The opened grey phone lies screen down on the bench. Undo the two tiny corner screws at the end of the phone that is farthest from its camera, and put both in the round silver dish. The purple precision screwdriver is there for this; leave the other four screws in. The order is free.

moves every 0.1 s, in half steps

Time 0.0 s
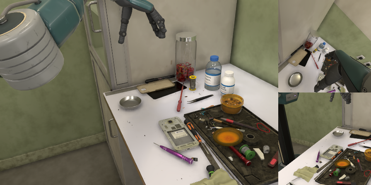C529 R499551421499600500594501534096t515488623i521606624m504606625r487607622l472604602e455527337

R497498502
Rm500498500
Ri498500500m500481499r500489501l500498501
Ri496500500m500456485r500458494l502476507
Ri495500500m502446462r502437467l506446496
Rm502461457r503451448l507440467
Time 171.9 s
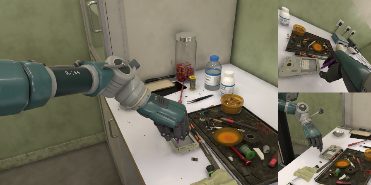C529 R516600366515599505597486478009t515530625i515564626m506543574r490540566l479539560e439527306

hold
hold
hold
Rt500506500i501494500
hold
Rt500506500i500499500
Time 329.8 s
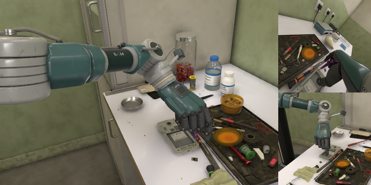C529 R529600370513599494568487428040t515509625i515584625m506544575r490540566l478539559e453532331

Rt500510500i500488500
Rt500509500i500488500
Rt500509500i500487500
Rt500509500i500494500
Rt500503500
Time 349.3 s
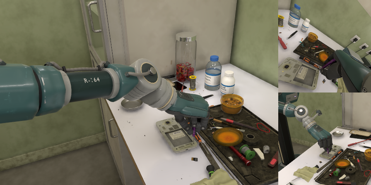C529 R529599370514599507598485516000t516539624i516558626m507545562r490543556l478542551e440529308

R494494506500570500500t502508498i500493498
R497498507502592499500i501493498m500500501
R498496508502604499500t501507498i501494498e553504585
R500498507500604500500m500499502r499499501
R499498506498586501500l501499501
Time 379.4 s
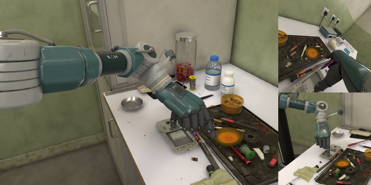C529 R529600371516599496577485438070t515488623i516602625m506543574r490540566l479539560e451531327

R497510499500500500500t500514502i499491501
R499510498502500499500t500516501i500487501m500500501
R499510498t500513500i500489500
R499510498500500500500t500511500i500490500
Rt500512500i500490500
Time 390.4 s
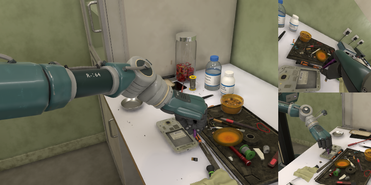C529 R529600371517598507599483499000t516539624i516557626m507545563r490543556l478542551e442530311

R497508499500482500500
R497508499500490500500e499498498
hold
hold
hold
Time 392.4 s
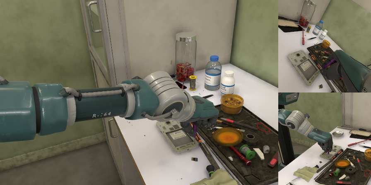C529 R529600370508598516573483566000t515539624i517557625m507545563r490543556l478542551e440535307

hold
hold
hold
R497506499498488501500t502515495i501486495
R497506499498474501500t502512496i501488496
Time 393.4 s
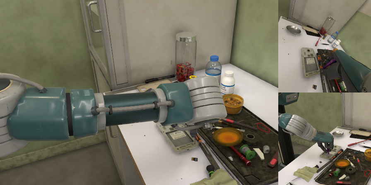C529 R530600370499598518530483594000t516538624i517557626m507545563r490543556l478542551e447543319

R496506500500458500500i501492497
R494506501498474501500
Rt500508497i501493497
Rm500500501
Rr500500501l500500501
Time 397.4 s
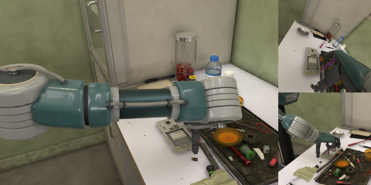C529 R530600370496598517515483597096t515488623i523605624m506606625r490540566l479539560e452545329

hold
hold
hold
hold
hold
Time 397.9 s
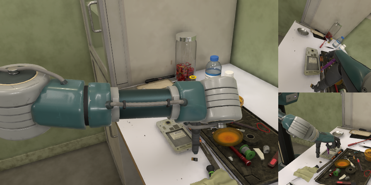C529 R530600370496598517515483597096t515488623i523605624m506606625r490540566l479539560e452545329

hold
hold
hold
hold
hold
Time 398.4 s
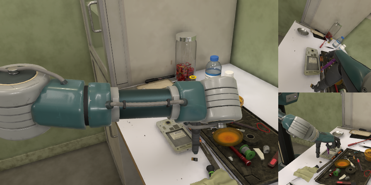C529 R530600370496598517515483597096t515488623i523605624m506606625r490540566l479539560e452545329

hold
hold
hold
hold
hold
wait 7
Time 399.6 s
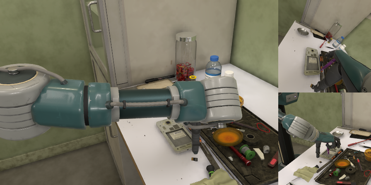C529 R530600370496598517515483597096t515488623i523605624m506606625r490540566l479539560e452545330

hold
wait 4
Rt500510501i500490501m500494500
R494510499496500500500t500516501i500484501m500488500
Rt500515501i500485501m500487500
R496510498t500512500i500487500m500487500
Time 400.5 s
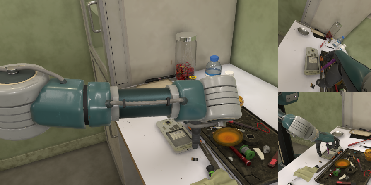C529 R530600370496599516515484598072t515504624i523589625m506593625r490540566l479539560e452545329

Rt500513500i500487500m500488500
Rt500513500i500488500m500488500
Rt500512500i500488500m500488500
Rt500510500i500488500m500488500
Rt500509500i500488500m500488500
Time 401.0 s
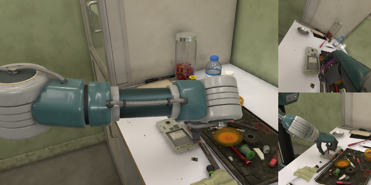C529 R530600370496599516515484598034t515522624i523568625m506573625r490540566l479539560e452545330

Rt500509500i500495500m500488500
Rt500499500m500499500
Rt500505499i500496499m500498499r500500499l500501499
Rt500502500i500498500m500498500r499500500
Rt500503500i500499500m500499500
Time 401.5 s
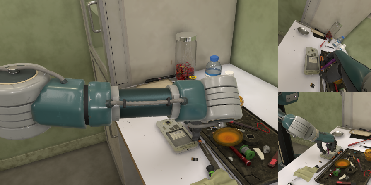C529 R530600370496599516515484598020t515529624i523563625m506565625r490540565l479540559e452545330

Rt501510498i500496499m500495499r500500498l500500499
Rt500501500i500501500m501500500r500500501l500499501
Rt500505498i500497499m500497499r501500500l500499500
Rt499497501i500502501m500500501r500500501l500500501
Rt500502500i500499500m500499500
Rt500506498i500498499m500498499r500501498l501501498
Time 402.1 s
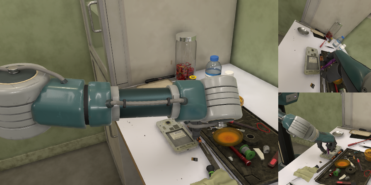C529 R530600370496599516515484598014t515533624i523562625m506563625r490540566l478539560e452545330

Rt500498500i500501500m500500501r500500501l501500500
Rt500495501r500500501
Rm500501501
Rt500500501m500499499
Rt500500501
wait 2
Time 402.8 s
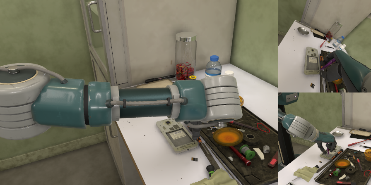C529 R530600370496599516515484598016t515531625i523562625m506562625r490540566l479539560e452545330

Rt500504500i500498501m500499501
Rt500506500i500496501m500496501
Rt500506500i500495500
Rt500506500i500493500m500494500
Rt500506500i500493500m500494500
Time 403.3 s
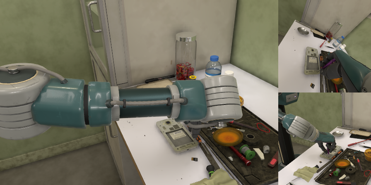C529 R530600370496599516515484598003t515538625i524556626m506556626r490540566l479539560e452545330

Rt500501499i500493499m500494499
Rt500505499i500497499m500498499
Rt500508497i499497498m500498498r500500498l500500498
Ri499498499r500500497
Rt500507498r500500497l500500497
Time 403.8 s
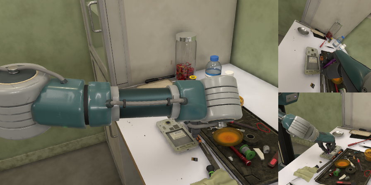C529 R530600369496599516515484598000t515539625i524554626m507556626r490540564l479539558e452545330

Rr500500497
hold
Rr500501498l500501499
hold
hold
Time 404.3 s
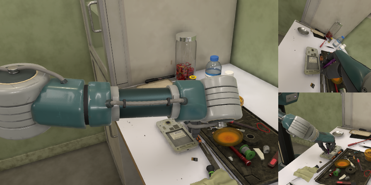C529 R530600369496599516515485598001t515539625i524554626m507556626r490541561l479540555e452545330

hold
R497504502
R497498502
R497494502
R496490500499504498500t501506498
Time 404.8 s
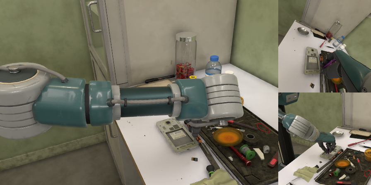C529 R530599370496599516515485598001t515539625i524554626m507556625r490541561l479540555e452544330

R496488500499520498500t500506498e483488458
R494488499500542500500e463482426
R493490500500564500500e454478411
R491496501500576500500e450474416
R492496505502576499500
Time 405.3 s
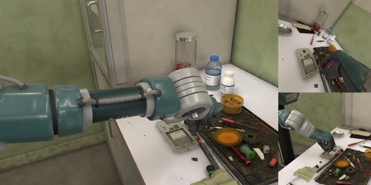C529 R529598369503599515557486581000t515539625i524554626m507556625r490541561l479540555e443539312

R493498507502564499500
R494496506502552499500
R496496505502548499500
R495498503500548500500e498454501
R495498503500548500500
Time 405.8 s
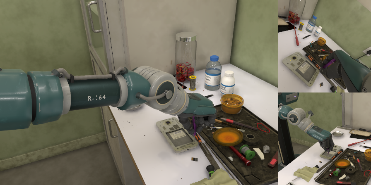C529 R529598370510599512587486548000t515539625i524554626m507556625r490541561l479540555e439530306

R496496505500548500500e503486505
R495500503500550500500
R497500502500550500500
R498498504502560499500
R500498507502578499500
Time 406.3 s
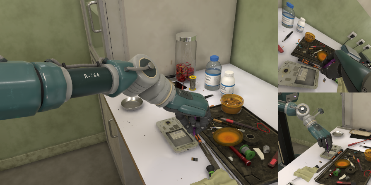C529 R528598370514599507599486503000t515540625i524554626m507556625r490541561l479540555e440529308

R498498508501596497500
R499498510499606498500e554498589
R500498507500608500500e558498608
R501496506500608500500
R500498504501608502500
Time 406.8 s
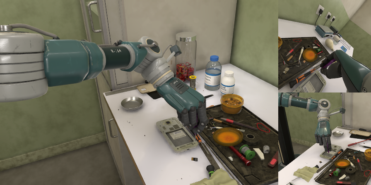C529 R530597371516599493564485425000t515540625i524554626m507556625r490541561l479540555e452530329

R500502504501604502500
R500500504501598502500e528528631
R499500506499582503500
R498498504498558501500
R496500500500524500500
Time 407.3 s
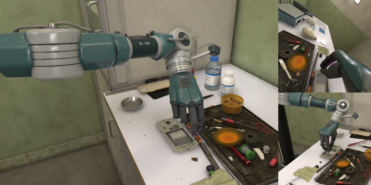C529 R530598372507599485501485401000t515540625i524554626m507556625r490541561l479540555e458536358

R497496499500498500500
R496496498500490500500
hold
hold
hold
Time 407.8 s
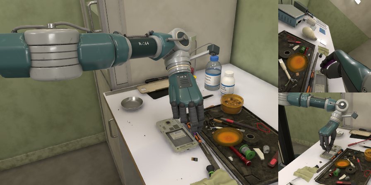C529 R530598371507599485505485401000t515540625i524554626m507556625r490541561l479540555e458536357

hold
R499500503
R500500504
hold
R497500502
hold
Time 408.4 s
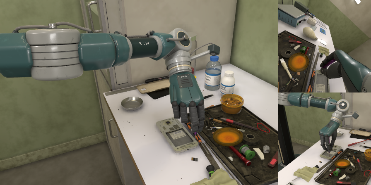C529 R531598372507599485505485401000t515540625i524554626m507556625r490541561l479540555e458536358

hold
hold
R497500499
R497504499
R497506499
R497504502
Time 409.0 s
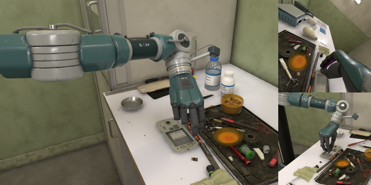C529 R531599372507599485505485401000t515540625i524554626m507556625r490541561l479540555e458537358

R497502502
R496502500
R497502499
hold
hold
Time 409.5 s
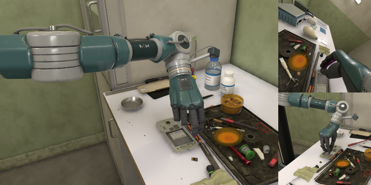C529 R531600372507599485505485401000t515540625i524554626m507556625r490541561l479540555e458537358

hold
R496502500500488500500
R496504500500472500500
R493504500500454500500
R492502498500440500500
